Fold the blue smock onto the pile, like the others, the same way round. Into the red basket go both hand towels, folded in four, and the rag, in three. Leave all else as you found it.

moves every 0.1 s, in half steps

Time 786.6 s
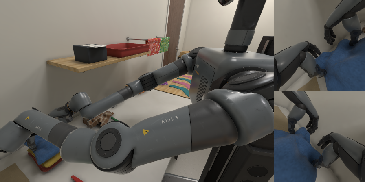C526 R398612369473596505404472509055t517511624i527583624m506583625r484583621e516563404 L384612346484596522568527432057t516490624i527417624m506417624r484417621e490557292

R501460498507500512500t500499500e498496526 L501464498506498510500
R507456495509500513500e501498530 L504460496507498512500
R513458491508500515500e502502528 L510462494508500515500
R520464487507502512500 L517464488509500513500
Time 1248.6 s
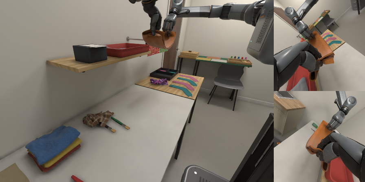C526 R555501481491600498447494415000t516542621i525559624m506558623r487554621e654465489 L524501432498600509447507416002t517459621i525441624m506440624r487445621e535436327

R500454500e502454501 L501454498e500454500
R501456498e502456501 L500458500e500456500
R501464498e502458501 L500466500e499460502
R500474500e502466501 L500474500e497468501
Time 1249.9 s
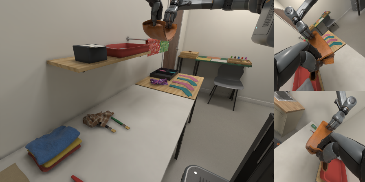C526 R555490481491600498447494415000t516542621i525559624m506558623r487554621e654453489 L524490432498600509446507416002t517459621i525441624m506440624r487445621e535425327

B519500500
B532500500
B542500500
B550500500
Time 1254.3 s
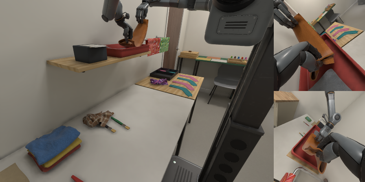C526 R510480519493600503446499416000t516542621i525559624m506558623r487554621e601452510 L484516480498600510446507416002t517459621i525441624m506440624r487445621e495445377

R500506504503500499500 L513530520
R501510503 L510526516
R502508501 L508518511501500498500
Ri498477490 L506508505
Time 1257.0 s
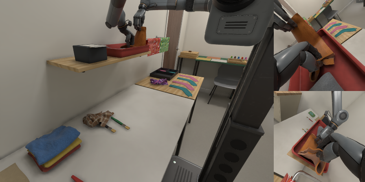C526 R506493514500599512447510416000t516542622i525558625m506557624r487551621e598454510 L487526485497600502447500415002t517460622i524442624m506441625r487447622e499451386

hold
Rt507534480i498475488
Rt507535480
hold
Lt505468483i498521491m500512495r500499500
Rr500499500 Lt502487494i500506497m500500498r499489501
Lt500516501i501485500m500485500r498476501
Lt500530502i502477500m500480500r498474499
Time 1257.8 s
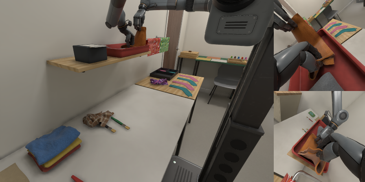C526 R506493514500599512447510416000t516542622i525559625m506557625r487550621e598454510 L487526485497600502447500415006t517461621i525439624m506437624r486436622e499451386

Lt500534502i503473500m500480500
Lt500521501i501484500m500486500r499490499
Lt500507500i501495500m500494500
hold
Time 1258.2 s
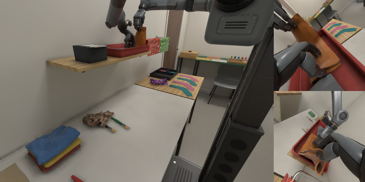C526 R506493514500599512447510416000t516542622i525559625m506557625r487550621e598454510 L487526485497600502447500416060t517492624i527415625m506416625r484417621e499451386

Lt500499500
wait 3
L501500498498500499500
L501498498497500501500
L500496500496500503500
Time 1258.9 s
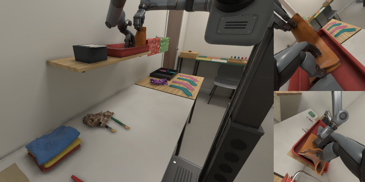C526 R506493514500599512447510416000t516542622i525559625m506557625r487550621e598454510 L487526484497600501447499415058t517491624i527416625m506416625r484416621e499451386

L502494501496500503500
L502492501496500504500
L502492501494500504500
L500490500494500504500
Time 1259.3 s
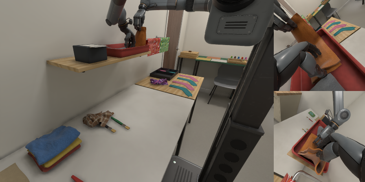C526 R506493514500599512447510416000t516542622i525559625m506557625r487550621e598454510 L487525485494600498447495416058t517491624i527416625m506416625r484416621e500449388

L500488500494500504500
L500486500494500504500
L502486501494500504500
L500482500
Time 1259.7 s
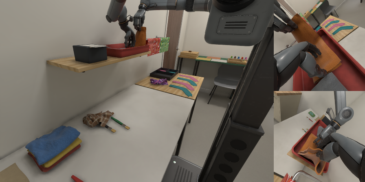C526 R506493514500599512447510416000t516542622i525559625m506557625r487550621e598454510 L487522485491599493447490416058t517491624i527416625m506416625r484416621e502447390

L501480498496500503500
L499482497496500503500
L501484498496500503500
L498490499
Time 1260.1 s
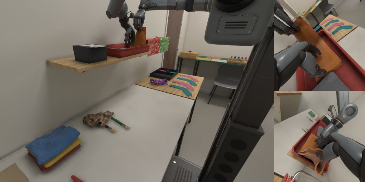C526 R506493514500599512447510416000t516542622i525559625m506557625r487550621e598454510 L487518484489599491447487416058t517491624i527416625m506416625r484416621e503445390

L500496500
hold
hold
hold
R498500495501502498500 L496492494501498498500
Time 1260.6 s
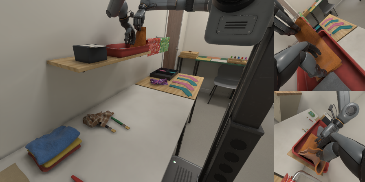C526 R506493514501599512446510416000t516542622i525559625m506557625r487550621e598454510 L487518484489599490447486416058t517491624i527416625m506416625r484416621e504444391

R495500491 L495484488503496499500
R492500485504500497500 L491474482505492498500
R488500479506500496500 L489470477508490497500
R487500476506500496500 L487468471511490496500
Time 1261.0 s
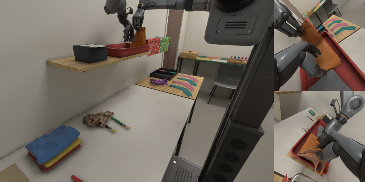C526 R504494511503599515446514417000t516542622i525558625m506557625r487550621e597453509 L485512481491599494452491413058t517491624i527416625m506416625r484416621e501440385

R486502478506500496500 L487468471509490495500
R487502480506500496500 L487468471509488495500
R489502481 L489470472509486495500
R489504481504500497500 L490472471509486495500
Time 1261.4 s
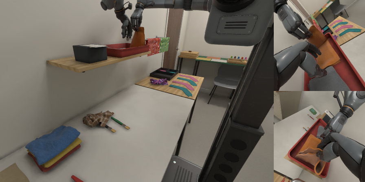C526 R501494506505598518446518418000t516542622i525558625m506557625r487550621e594452508 L482506474495600501461499408058t517491624i527416625m506416625r484416621e498434374

R489504481504500496500 L490472471508484497500
R487506480504500496500 L489474468508480497500
R487508480504500497500 L490476466506478496500
R489510481504500497500 L492478467504476496500
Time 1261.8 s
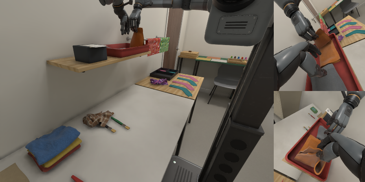C526 R498496502508597521447522418000t516542622i525558625m506557625r487550621e590452507 L480500468497600506475505403058t517491624i527416625m506416625r484416621e497428364

R491510482504500497500 L494480468504476496500
R490510484504500497500 L496480467506478496500
R490510484504500497500 L496480467505478498500
R490512484504500497500 L497484465504478497500
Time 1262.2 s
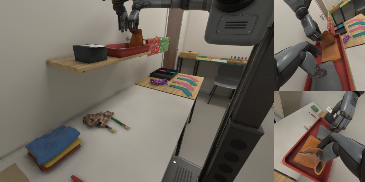C526 R496498499511597524447526419000t516542622i525558625m506557625r487550621e587452506 L479496461497599510492509401058t517491624i527416625m506416625r484416621e499423354

R491514482504500497500 L497484465504478497500
R490514484504500497500 L495488464506476496500
R492514485504500497500 L495488464506476496500
R492514485504500497500 L494490462504478497500
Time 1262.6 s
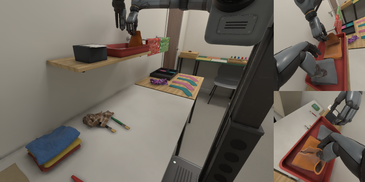C526 R494501496513596526448529420000t516542622i525558625m506557625r487550621e585452504 L478494453498599513510514401058t517491624i527416625m506416625r484416621e502418345

R492514485504500497500 L494492462503478499500
R491516487504500497500 L494494462504476500500
R491516487504500497500 L494494459504476502500
R493516488502500496500 L494496459502478501500e522480473
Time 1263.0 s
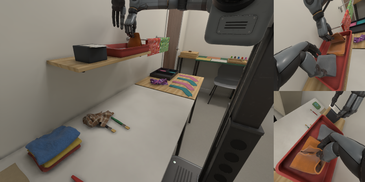C526 R492505493515595529448532421000t516542622i525558625m506557625r487550621e582453503 L477492445495599516527517405058t517491624i527416625m506416625r484416621e507412338

R493516488502500496500 L494496462502480501500e515492470
R494514490504500497500 L495498469500482500500e509498473
R495510493 L495500478500488500500e504500482
L495500487500494500500e503498490
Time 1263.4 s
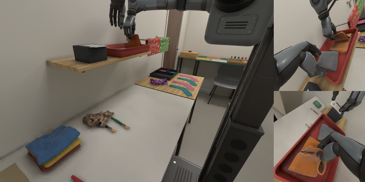C526 R491507491517594530449534421000t516542622i525558625m506557625r487550621e579454502 L475492439493598516537518409058t517491624i527416625m506416625r484416621e509411333

L500500496e501498498
hold
R502500501
hold
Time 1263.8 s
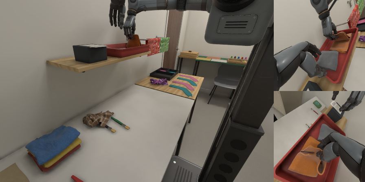C526 R491508491516594530449534421000t516542622i525558625m506557625r487550621e579454502 L476492439493598516538518409058t517491624i527416625m506416625r484416621e509411332

hold
R498502495501500498500
R495504491
R491508487504502497500
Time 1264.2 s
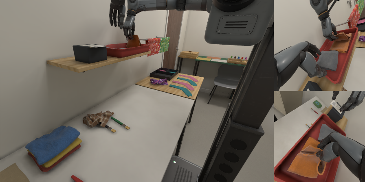C526 R491508490517594530449535421000t516542622i525558625m506557625r487550621e578454501 L475492439493598516538517409058t517491624i527416625m506416625r484416621e509411332

R488510483506504496500
R489512481506504496500 L500500500
R490514484506504496500
R492518485506502496500
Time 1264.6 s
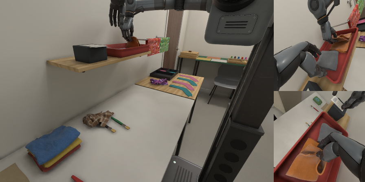C526 R488511487521592534448540425000t516542622i525558625m506557625r487550621e575454499 L475492439493598516538517409058t517491624i527416625m506416625r484416621e509411332

R493520488506502496500
R494522490504502496500
R495522493504502496500
R496524494
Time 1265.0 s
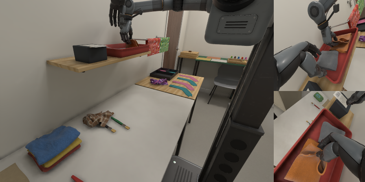C526 R487516485525590537448545427000t516542622i525558625m506557625r487550621e571455496 L475492439493598516538517409058t517491624i527416625m506416625r484416621e509411332

R496522494504500497500
R499518497502502496500
R499512497502502496500
R500508500
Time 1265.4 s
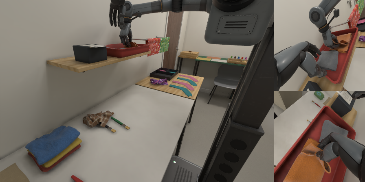C526 R487520484527588538449547428000t516542622i525558625m506557625r487550621e569457495 L475492439493598516538517409058t517491624i527416625m506416625r484416621e509411332

R500502500
hold
hold
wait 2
R499500497504500497500
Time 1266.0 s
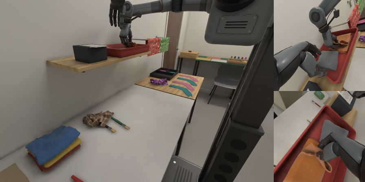C526 R487520484527588538449547428000t516542622i525558625m506557625r487550621e569457495 L475492439493598516538517409058t517491624i527416625m506416625r484416621e509411332

R499500497507500495500
R497500496511500492500
R496502494514500489500
R495502491517498488500i498475488
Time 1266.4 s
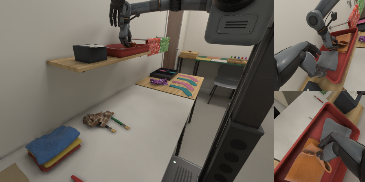C526 R486520483533583546452556433000t516542622i524558625m506557625r487550621e565456491 L475492439493598516538517409058t517491624i527416625m506416625r484416621e509411332

R496500494517498488500
R496502494517500488500m500486493
R496502494516500490500
R498502495513500491500
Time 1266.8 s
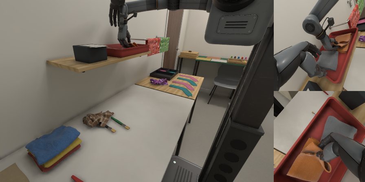C526 R486520482539574555457568440000t516542622i524558625m506557625r487550621e559455485 L475492439493598516538517409058t517491624i527416625m506416625r484416621e509411332

R499500497510500494500
hold
R500500500
hold
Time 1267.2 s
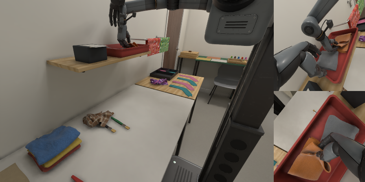C526 R486520482541571558459571442000t516542622i524558625m506557625r487550621e558455483 L475492439493598516538517409058t517491624i527416625m506416625r484416621e509411332

hold
Rt507534480m500487493 L501498494
Rt505522489i499485494m500494496r499507501 L501496485502500501500
Rt502495499i501505499m500509499r499514501 L502494474
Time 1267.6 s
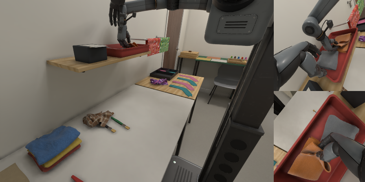C526 R486520483541571558459570442000t516542622i524558625m506558625r487554621e558455483 L476492437493598517537518409058t517491624i527416625m506416625r484416621e510411331

Rt501475502i502518500m500518500r498526501 L503494468502500501500
R498496495t501472502i502521500m500517500r498518500 L502492465504500502500
R496494494t500476501i502517500m500514500 L502492465
R494492490t500491500i501506500m500506500r499506499 L502492465502500501500
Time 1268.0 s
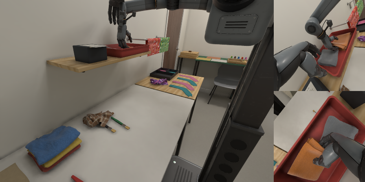C526 R485519482541571558459570442046t517515623i526579624m506577624r485574622e557455482 L476490429492598519537521410058t517491624i527416625m506416625r484416621e511414321

R493492488 L503492466503500499500
R492490485i500499500 L501492467503500499500
R492488485t500501500i500499500 L501492467502500501500
R493488488 L503492466502500501500
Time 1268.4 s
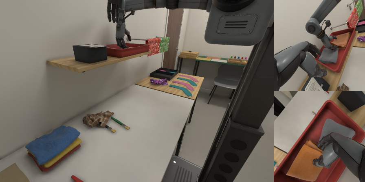C526 R483517478541571558459570442047t517515623i526578625m506578625r485578621e556454480 L476488422491597521537523410058t517491624i527416625m506416625r484416621e512420311

R493490488 L503492468502500501500
R493490488 L503494472502500501500
R493490488 L503494481
R492488489497500501500 L500496491
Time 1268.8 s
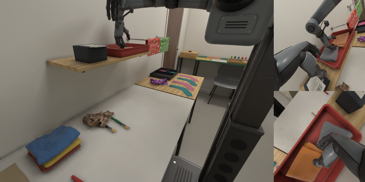C526 R482515476540571558459570442046t517515623i526578625m506578625r485578621e554454477 L476487417491597523537524410058t517491624i527416625m506416625r484416621e515425303

R494490490496500503500 L501500498500500500500
R496490494496500504500
R498490495494500504500
R497488492494500504500
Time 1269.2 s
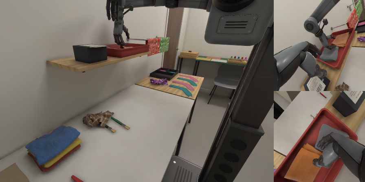C526 R481513474539574555457567439046t517515623i526578625m506578625r485578621e554453478 L476487417491597523537524410058t517491624i527416625m506416625r484416621e515426303

R498488490494500504500
R498490490
R498494495497500501500
R499496497499500502500
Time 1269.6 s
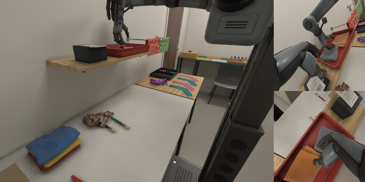C526 R480511472537576553456565438046t517515623i526578625m506578625r485578621e555453478 L476487417491597523537524410058t517491624i527416625m506416625r484416621e515426303

hold
R502500501
hold
hold
hold
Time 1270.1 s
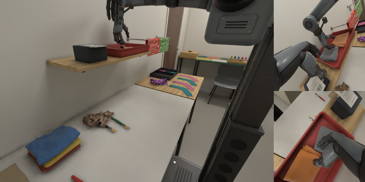C526 R480511472537577553455564438046t517515623i526578625m506578625r485578621e555452479 L477487417491597522537524410058t517491624i527416625m506416625r484416621e515426303

R504490502496500504500t500505500i500495500m500495500r500495500 L504500500498504499500t500495500i499506500m500506500r500505500
R506476505490502511500 L508500502497508501500t500489500i499511500m500511500r501511500e496514496
R513464509485502517500t500501500i500499500m500499500 L514502503496512500500t500489500i499512500m500512500r501512500e493518496
R522458509483502521500t501510498i500495499m500498499e554474558 L521504503496516500500t500490500i500505500m500505500r500505500
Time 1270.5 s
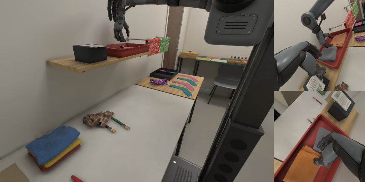C526 R481507473532582548451557434038t517519623i526574625m506574625r485574621e560450485 L478488417492597521532522408040t517482624i526426625m506426625r485425621e514428303

R530456511480502523500t500501500i500499500m500499500e565476563 L522502504496518498500t500497500i500504500m500504500r500504500
R534462508480502523500t500505500i500496500m500498500e573482560 L523504503496518498500t500497500
R539472508480502523500t501512498i499493499m500495499e576496558 L523510503495518497500t500498499i500503499e489514499
R541480507480502522500t500498500i500501500m500500501 L523510503494518499500t501489498i499507499m500504499
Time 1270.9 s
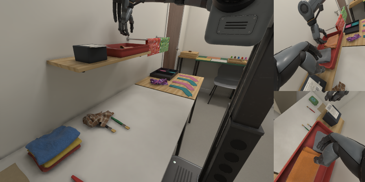C526 R488499474516592535442537428029t517526623i526570624m506572624r485574621e575446498 L483489418496598518520519404031t517477624i526430625m506429625r485429621e512430303

R551486505480504522500m500501501 L521512502494518499500t500499500i500501500m500501500
R563488504481506524500m500502501 L523512503496518498500i500499501
R575490501481506524500 L525512503496516498500e489510508
R584492497482506522500 L528514503496516500500m500499500e488512505
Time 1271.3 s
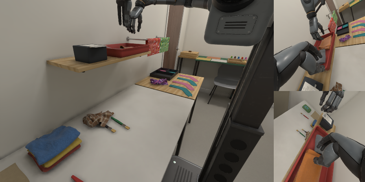C526 R500497475500598521434516427035t517521623i526573624m506573625r485574621e597448508 L488491418499599515507515401028t517476624i526431625m506431625r485429621e510431304

R583494494482506522500 L528518503496518500500e489506508
R580498491482506522500 L526522502497518501500
R579508485485506522500 L529526501498518499500
R580520482488508519500 L530530502498518499500
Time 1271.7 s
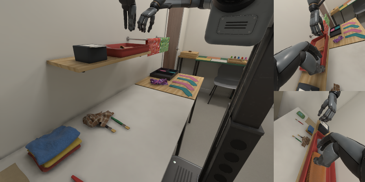C526 R517497473483598510430495429036t517521623i526573624m506573625r485574621e624449511 L494496419500599513494513401029t517476624i526430625m506430625r485429621e508433306

R578534478492508516500 L530534502497518501500
R570544476494508513500 L530534503497518501500
R554542480495506511500 L526530502498516499500
R536532486496504507500 L517522502498510499500
